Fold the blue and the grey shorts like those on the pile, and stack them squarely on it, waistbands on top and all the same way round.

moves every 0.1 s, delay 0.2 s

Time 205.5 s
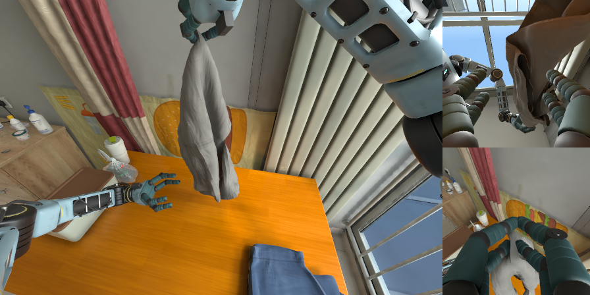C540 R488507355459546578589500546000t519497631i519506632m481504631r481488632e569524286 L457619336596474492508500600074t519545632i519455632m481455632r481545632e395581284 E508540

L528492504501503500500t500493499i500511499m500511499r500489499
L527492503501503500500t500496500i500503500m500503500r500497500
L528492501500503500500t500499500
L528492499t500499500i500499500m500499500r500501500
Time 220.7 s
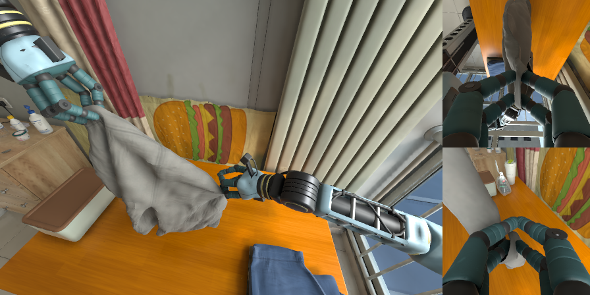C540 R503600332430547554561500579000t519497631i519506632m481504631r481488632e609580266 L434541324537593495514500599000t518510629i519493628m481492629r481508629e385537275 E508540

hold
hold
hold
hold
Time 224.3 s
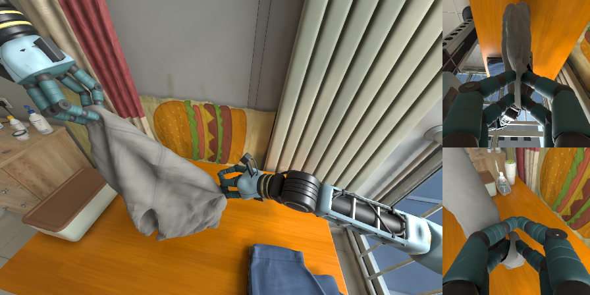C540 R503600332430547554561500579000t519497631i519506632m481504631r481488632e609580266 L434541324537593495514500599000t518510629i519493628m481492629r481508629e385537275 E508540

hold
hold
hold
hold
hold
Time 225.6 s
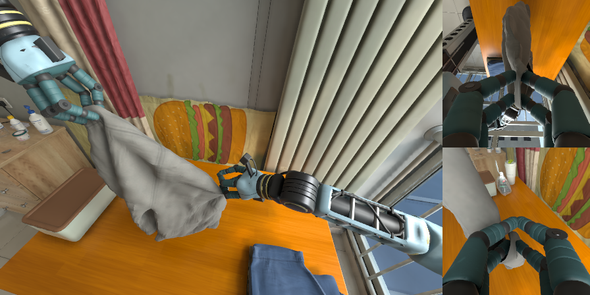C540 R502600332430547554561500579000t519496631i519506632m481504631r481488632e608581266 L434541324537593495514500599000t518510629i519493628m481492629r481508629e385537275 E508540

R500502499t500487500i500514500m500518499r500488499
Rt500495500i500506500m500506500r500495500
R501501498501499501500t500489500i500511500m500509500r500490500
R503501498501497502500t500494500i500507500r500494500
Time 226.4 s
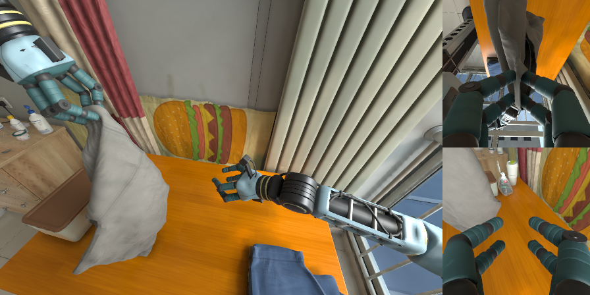C540 R502601332428545552559500581034t519475631i519525631m481525631r481475631e609581266 L434541324537593495514500599000t518510629i519493628m481492629r481508629e385537275 E508540

R519501496503494504500t500493500i500507500m500507500r500493500
R521501496503494504500i500506500m500506500r500494500
R523500495503494504500t500493500i500507500m500507500r500493500
R525501495502495504500i500506500
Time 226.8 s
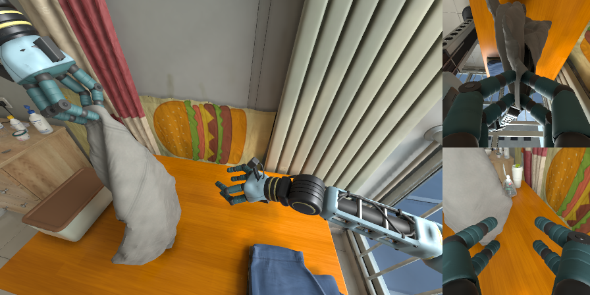C540 R506602331423542549554500584049t519467631i519532631m481533631r481467631e612578262 L434541324537593495514500599000t518510629i519493628m481492629r481508629e385537275 E508540

R527501495502495504500t500494500i500507500m500507500r500493500
R526501495502495504500
R520500496t500497500
hold
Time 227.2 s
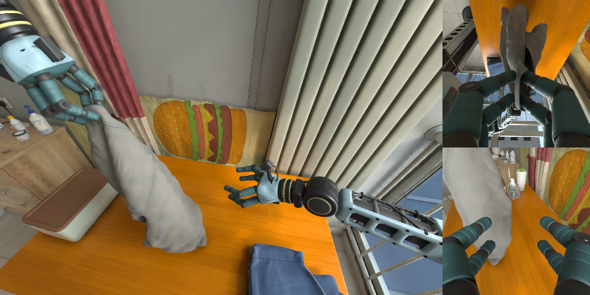C540 R513602330419537545549500587063t519460631i519540631m481539631r481461631e617573257 L434541324537593495514500599000t518510629i519493628m481492629r481508629e385537275 E508540

hold
hold
hold
hold
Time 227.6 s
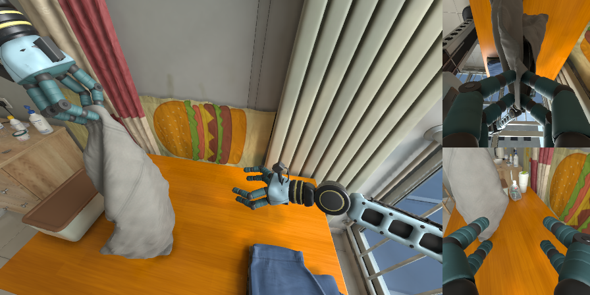C540 R518602329417535543546500589069t519457631i519543631m481543631r481457631e619574253 L434541324537593495514500599000t518510629i519493628m481492629r481508629e385537275 E508540

hold
hold
R500499498
R499500498
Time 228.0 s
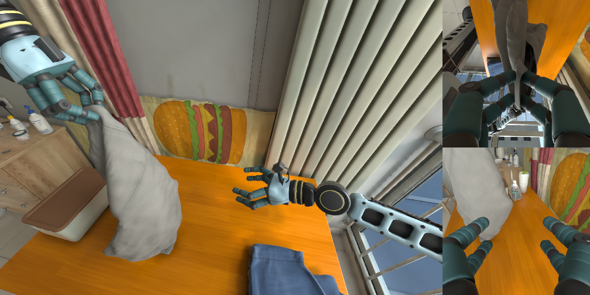C540 R518602329417535543546500589069t519457631i519543631m481543631r481457631e619574253 L434541324537593495514500599000t518510629i519493628m481492629r481508629e385537275 E508540

hold
R500500498
hold
hold
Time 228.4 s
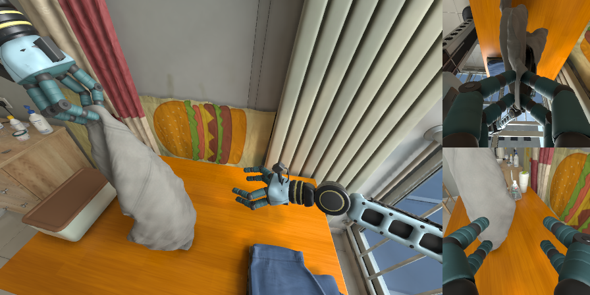C540 R517602329417535543546500589069t519457631i519543631m481543631r481457631e619574253 L434541324537593495514500599000t518510629i519493628m481492629r481508629e385537275 E508540

hold
hold
hold
hold
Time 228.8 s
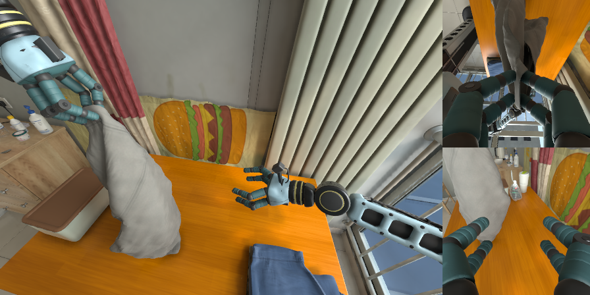C540 R517602329416535543546500589069t519457631i519543631m481543631r481457631e619574253 L434541324537593495514500599000t518510629i519493628m481492629r481508629e385537275 E508540

hold
hold
hold
hold
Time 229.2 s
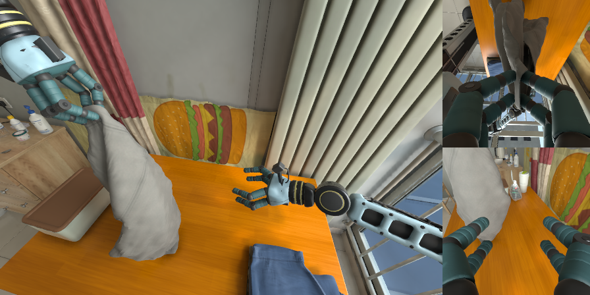C540 R518602329417535543546500589069t519457631i519543631m481543631r481457631e619574253 L434541324537593495514500599000t518510629i519493628m481492629r481508629e385537275 E508540

hold
hold
hold
hold
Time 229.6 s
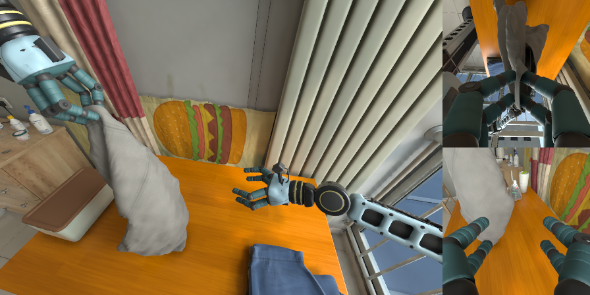C540 R518602329416535543546500589069t519457631i519543631m481543631r481457631e619574253 L434541324537593495514500599000t518510629i519493628m481492629r481508629e385537275 E508540

hold
hold
hold
hold
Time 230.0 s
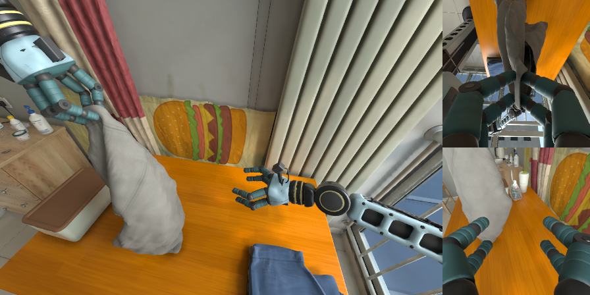C540 R518602329416535543546500589069t519457631i519543631m481543631r481457631e619574253 L434541324537593495514500599000t518510629i519493628m481492629r481508629e385537275 E508540

hold
hold
hold
hold
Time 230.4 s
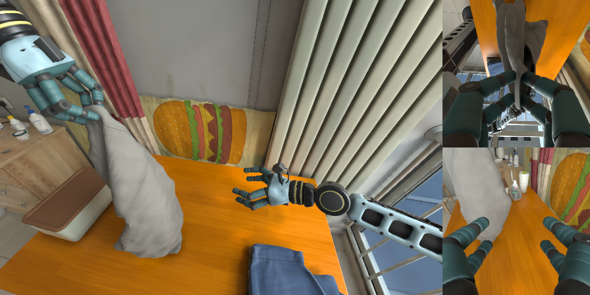C540 R518602329416535543546500589069t519457631i519543631m481543631r481457631e619574253 L434541324537593495514500599000t518510629i519493628m481492629r481508629e385537275 E508540

hold
hold
hold
hold
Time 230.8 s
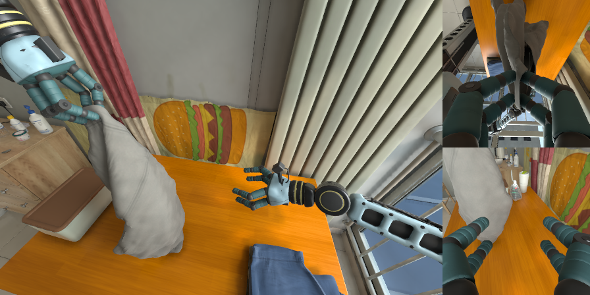C540 R518602329416535543546500589069t519457631i519543631m481543631r481457631e619574253 L434541324537593495514500599000t518510629i519493628m481492629r481508629e385537275 E508540

hold
hold
hold
hold
